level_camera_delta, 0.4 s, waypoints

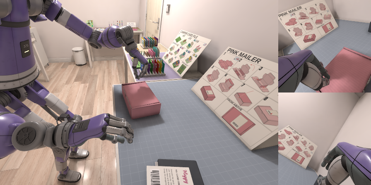R -33 313 235, 79 61 6, 61 -79 4, 27, tips 15 26 125, 21 68 125, 4 68 125, -13 69 121. L 3 311 606, -15 96 -24, -98 -12 14, 0, tips 14 -42 124, 21 -51 125, 4 -49 125, -13 -51 122. Base. Camera 1214, 2 56 83, 100 -3 0

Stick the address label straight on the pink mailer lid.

R517511414499510486499t500500500i500500500m500500500r500500500 L499500500500500500500t500497499i499503499m500500500r500500500 B500500500
